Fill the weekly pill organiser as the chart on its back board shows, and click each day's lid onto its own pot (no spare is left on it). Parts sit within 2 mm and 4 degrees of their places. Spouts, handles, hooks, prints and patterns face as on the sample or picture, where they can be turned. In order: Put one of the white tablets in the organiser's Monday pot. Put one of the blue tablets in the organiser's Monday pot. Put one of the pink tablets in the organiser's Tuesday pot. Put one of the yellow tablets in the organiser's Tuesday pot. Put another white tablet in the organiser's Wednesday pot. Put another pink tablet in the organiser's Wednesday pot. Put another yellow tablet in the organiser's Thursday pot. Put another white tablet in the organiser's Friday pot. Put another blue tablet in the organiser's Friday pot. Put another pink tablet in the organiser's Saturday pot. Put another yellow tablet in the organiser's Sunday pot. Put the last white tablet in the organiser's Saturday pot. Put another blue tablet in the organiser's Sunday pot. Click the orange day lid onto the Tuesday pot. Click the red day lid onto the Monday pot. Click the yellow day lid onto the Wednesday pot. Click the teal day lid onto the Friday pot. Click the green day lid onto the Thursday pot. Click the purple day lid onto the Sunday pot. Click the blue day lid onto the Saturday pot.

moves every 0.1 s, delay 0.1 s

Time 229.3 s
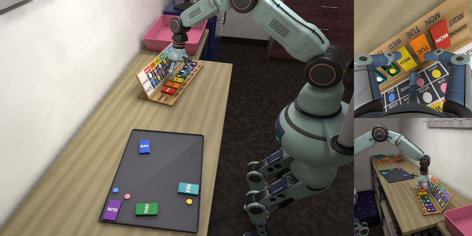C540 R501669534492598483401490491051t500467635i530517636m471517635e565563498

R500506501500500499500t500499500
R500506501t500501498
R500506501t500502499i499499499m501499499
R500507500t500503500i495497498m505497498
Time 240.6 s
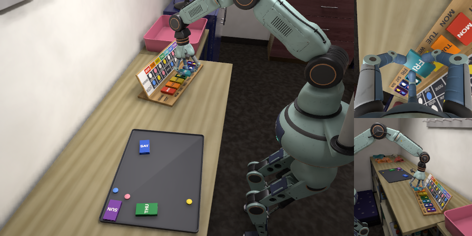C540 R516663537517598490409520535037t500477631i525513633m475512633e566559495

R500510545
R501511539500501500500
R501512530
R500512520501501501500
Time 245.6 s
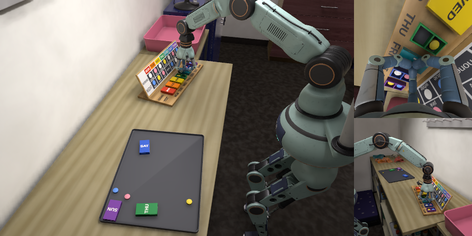C540 R514677562500600501408499539003t500489625i508503625m492504625e567573508

R500489499
R500481497499500500500t500501502i496499500m505497500
R500478493t500501501i498500500m502499499
R498481485499498500500t500495506i506504507m494504506
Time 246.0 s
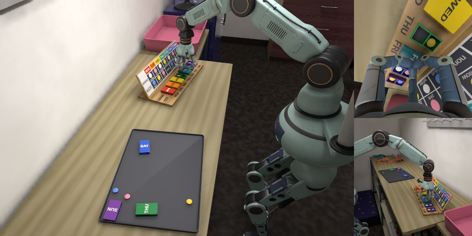C540 R514672561500600500408500539000t500490629i507503628m494503628e568569507

R495482477499497500500t500475516i519512513m479512514
R494482467499496500500t500463516i535521517m469518515
R493484458499495500500t500467510i529517511m469518512
R492486451498493500500i521512506
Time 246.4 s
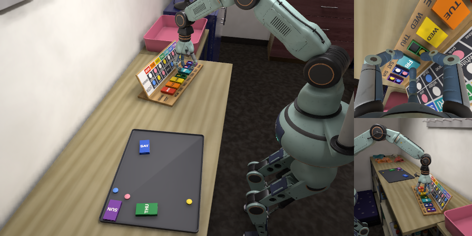C540 R512664550500600499406500534054t500461645i530517644m471516643e569561501

R492490449498493500500
R492492448498493500500
R491493447498493500500t500499500i502501500
R491494447497493500500m499501500
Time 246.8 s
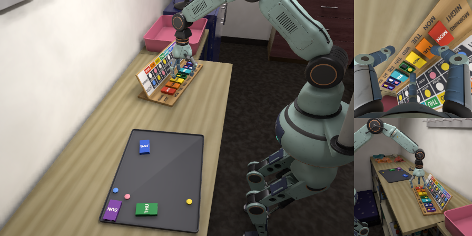C540 R508659527500600497403501524084t500449646i543525647m457525647e569551489

R491495447497493500500
R491496448498493500500
R491497447498493500500
R492498448498494500500
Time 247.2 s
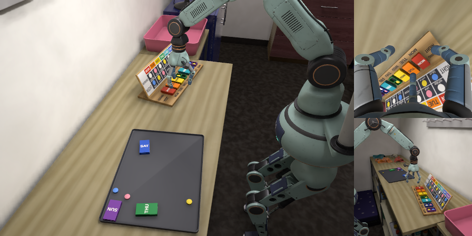C540 R504657503500600494401501513085t500449647i544525647m456525647e569545479

R492499448497494500500
R491499446497493501500
R491499446498493501500
R491500446498493501500
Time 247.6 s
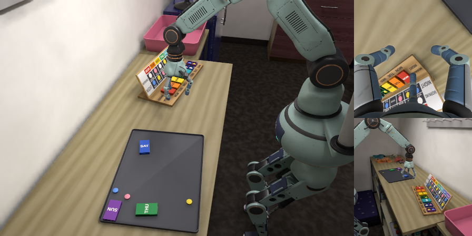C540 R500657480500600491400500503085t500449647i544525647m456525647e568543469

R491501448498493500500
R492501447497493500500
R492501447497493501500
R491501447498493501500
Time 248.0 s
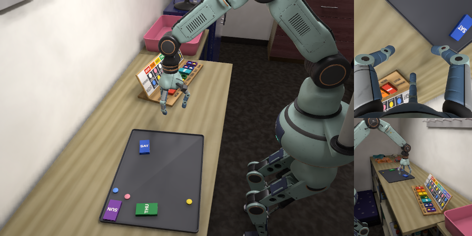C540 R496657456501599489400500492085t500449647i544525647m456525647e566543460

R491502447498493501500
R491502448498493501500
R491503446497493501500
R491503447497493501500
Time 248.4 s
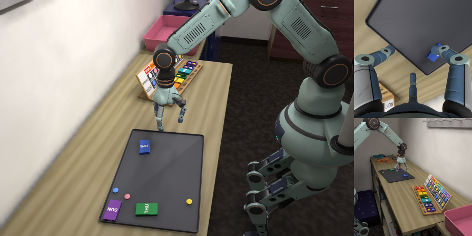C540 R492658432501599487402498482085t500449647i544525647m456525647e563546450

R492503448498494501500
R492503448498494502500
R492504448498493502500
R491505447497493501500
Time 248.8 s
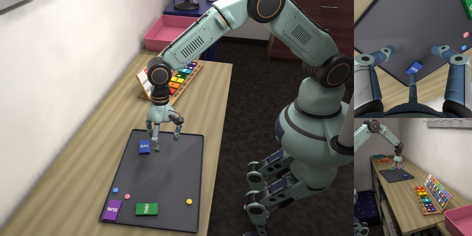C540 R488659409500599484404496472085t500449647i544525647m456525647e560551440

R491505447497493501500
R492506447498493502500
R492506448498494502500
R491507447498493502500
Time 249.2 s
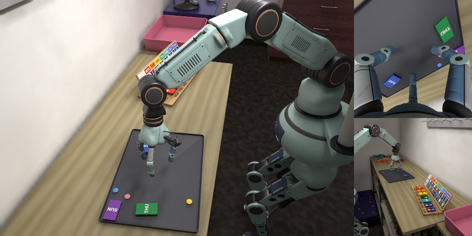C540 R484661386501598482408494462085t500449647i544525647m456525647e556559429

R491508448498493502500
R492509451497494501500
R493509457497495501500
R494510466498496501500
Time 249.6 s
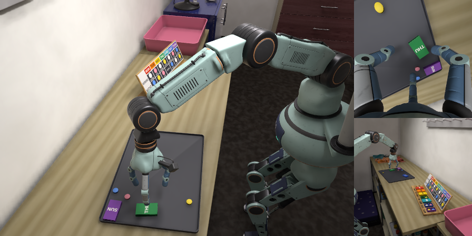C540 R480665364501598479412491454086t500449647i544525647m456525647e553573417

R496510475499497501500
R498509483499498501500
R498508490499499501500
R499505496
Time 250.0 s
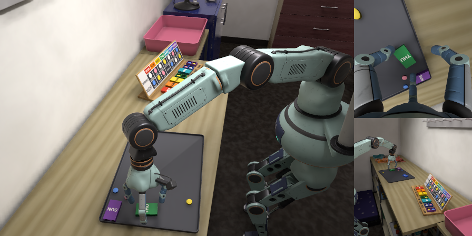C540 R479669353501597478414489450086t500449647i544525647m456525647e552586410

hold
hold
R499507501500499500500
R499514501
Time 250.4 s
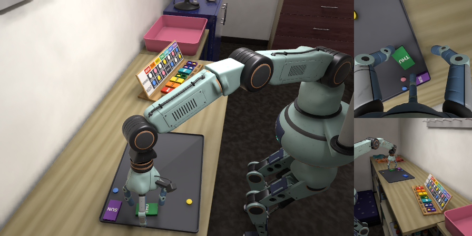C540 R479670353501597477414489450086t500449647i544525647m456525647e551588409

R500516501
R500512501
R500509501
R500506500
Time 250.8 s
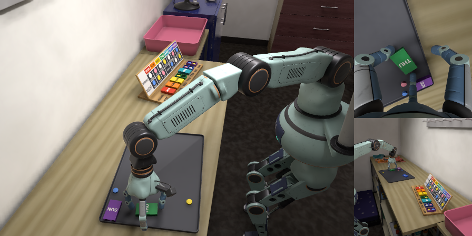C540 R478676353501597477415489449086t500449647i544525647m456525647e551591409

hold
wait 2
Rt500505500i496498500m504498500
hold
Rt500505500i496498500m504497500
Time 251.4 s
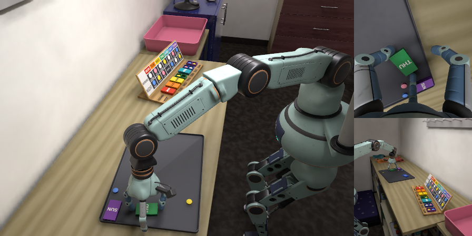C540 R478677353501597477415489449084t500450647i544525647m456525647e550592409

Rt500505499i496498499m504497499
Ri495497499m505497499
Rt500508498i490494498m511494498
Rt500513498i485491497m517490497
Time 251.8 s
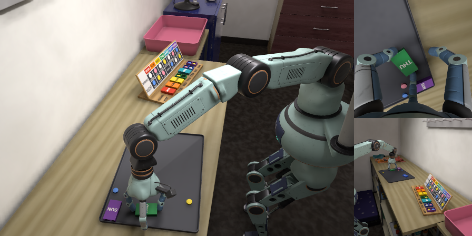C540 R478677353501597477415489449074t500455646i538522646m461523646e550592409

Rt500510499i490494499m512490498
R500498500t500507499i498499500m506490499
R500494500t500504500i505503502m501490500
R500490500t500504500i507504502m499491500
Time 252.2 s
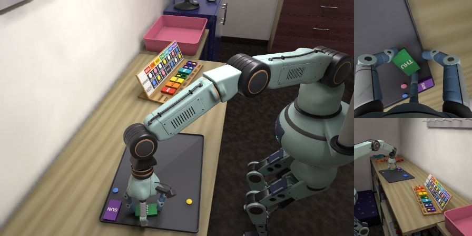C540 R478677353501597477415489449062t500456646i527515644m465525646e551592409

R500487500t500503499
R500487500t500506499i501501500m504493499
R500490500t500509499i496498499m509492498
R500494500i495497498m511492497
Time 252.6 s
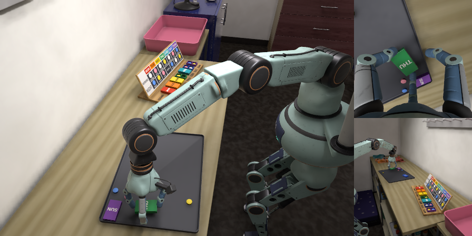C540 R478672353501597477415489449069t500455646i533519646m461522647e551589409

R500497500t500508499i497498499m509492498
Rt500507499m507491498
Rt500506499i502501501m504491499
Rt500505499i503502501m503491499
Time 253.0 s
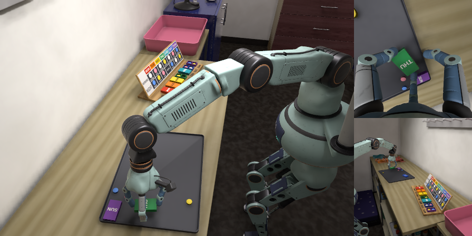C540 R478670353501597477415489449065t500456647i529517645m463524646e551588409

R500498502t500504499i504502501m502492499
R501493506
R502489514t500507499i499500500m506492499
R503487524500502500500t500510499i496498499m510491498
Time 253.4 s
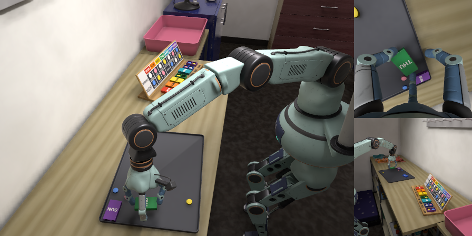C540 R479669354501597477415489449069t500455646i532518646m461522646e551586410

R505488534500503500500t500509499
R506488544500503500500m509491498
R507489551501503500500t500506499i501500500m507491499
R507491552501503500500t500505499i503501501m506492499
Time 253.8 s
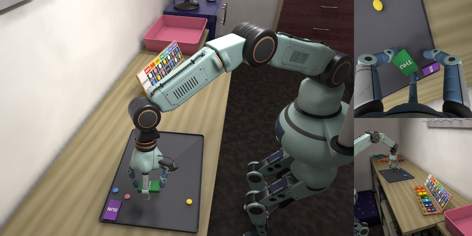C540 R481664368500597477413489452065t500456647i529517645m462523646e553571419

R507493552501504500500i503502501m505492499
R507495552501504499500
R507495551501503499500
R507495552500503500500t500506499i500500499m506492498
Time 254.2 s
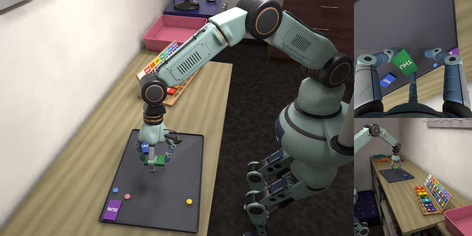C540 R484661391498597478410489457068t500455646i531518646m461523646e557557431

R507496552500504500500
R507497552501504499500
R507497552501504499500
R507498550501504500500t500505500i502501501m504493500
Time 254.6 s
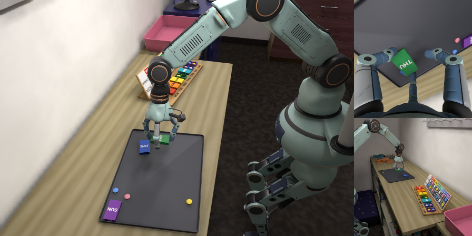C540 R487659415497597478408489462067t500455646i531518645m462522646e560550443

R507498552501504500500t500504500i503501501m503494500
R507498551500503500500m502495500
R507499551500503499500t500507499i498499500m507492499
R507499552501504499500t500510498i494497498m512490497
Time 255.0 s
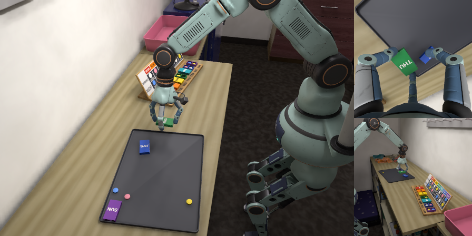C540 R490658437496597478406489467070t500455647i533519646m460522647e563545453

R507500552501504500500i493496498
R507500551501503500500t500512498i493496499m513489497
R507500551501503500500t500510498i498499500m510489498
R507500552501504500500t500508499i502501501m507489499
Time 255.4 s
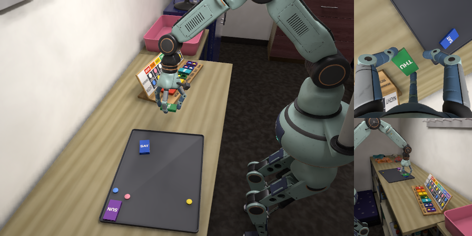C540 R494658460495598478404489473063t500456646i527516644m463523646e565544463

R507501552500504500500t500507499i504502501m505490499
R507501551500504500500i504502501m505491499
R507502551501504500500
R507503551501504500500m506491498
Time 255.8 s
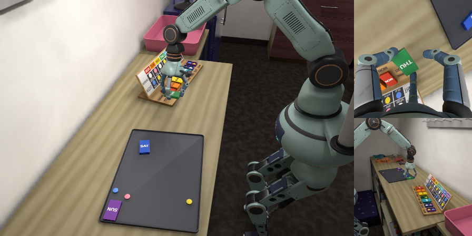C540 R497658483494597478403489478065t500456646i529517645m462523647e567545473

R508503552500504499500m507490498
R507503552500503500500i499500500
R507504551501503500500t500508499
R507505552501504500500m508490498
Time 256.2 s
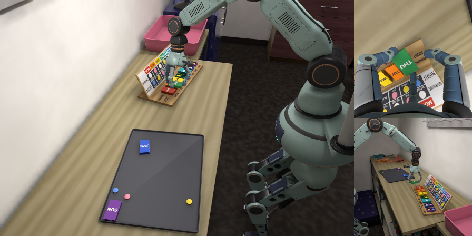C540 R500659506493597479402489484066t500456646i530517645m461523647e568549484

R507506550501504500500
R507508552500504500500
R507509548500503500500
R506511543501503500500
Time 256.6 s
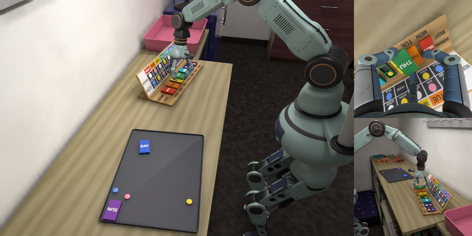C540 R504662528492597479401489489065t500456647i529517645m461523647e568556495

R505511533501503500500
R503511524
R502511515
R501509508
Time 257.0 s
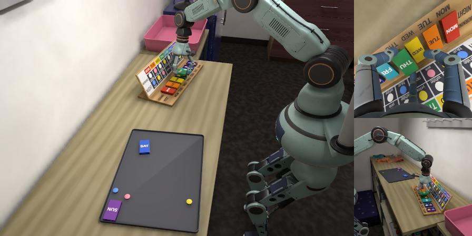C540 R506666544491598480401490493065t500456647i529517645m461523647e568565504

R500506504
hold
R500501500500501500500
hold
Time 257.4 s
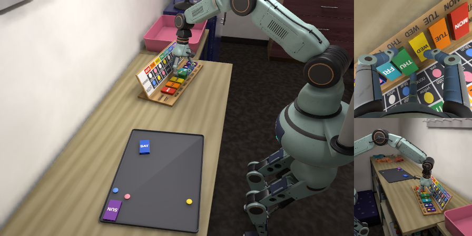C540 R506669546491598480401489493065t500456647i529517645m461523647e568568506

hold
R501503499500499500500
R502505498
R501506498500499500500
